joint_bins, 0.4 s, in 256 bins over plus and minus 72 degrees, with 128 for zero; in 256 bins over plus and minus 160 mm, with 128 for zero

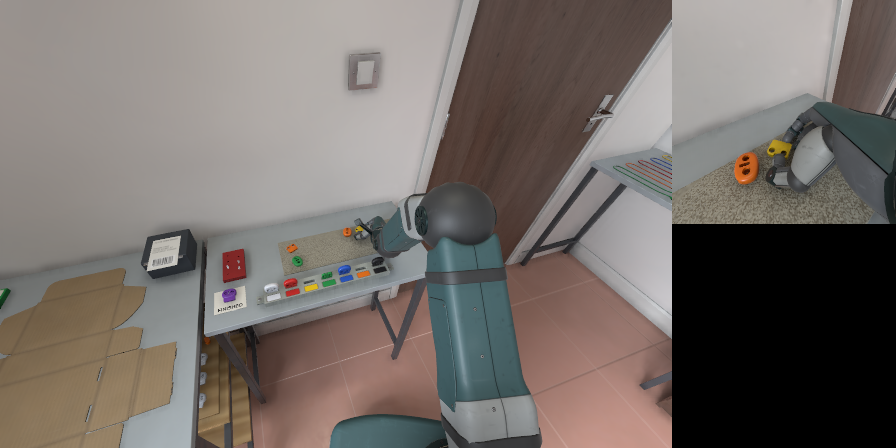R joints -13 44 105 -25 58, 700 182 1, 35 60 -72, 87 -50 0, 12, tips 18 27 106, 18 64 108, 6 43 72. Torso joints 507. Base. Head 7 44. Camera 22 183 683, 71 9 -69, 12 -99 0

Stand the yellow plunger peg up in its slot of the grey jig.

127 127 111 168 80 21 128 128 128 128 128 128 128 128 125 128 128 128 128 128 128
